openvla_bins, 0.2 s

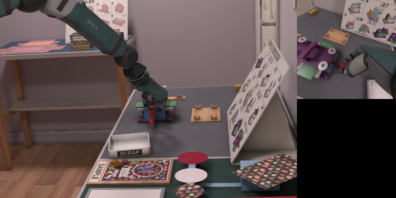R 14 33 1648, -14 67 72, 95 29 -8, 7, tips 14 31 124, 16 60 126, 7 45 63. Base. Camera 591, -8 -95 -30

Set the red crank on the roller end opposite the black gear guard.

128 131 129 128 128 128 0 128 128 128 128 128 128 128 128 128 128 128 128
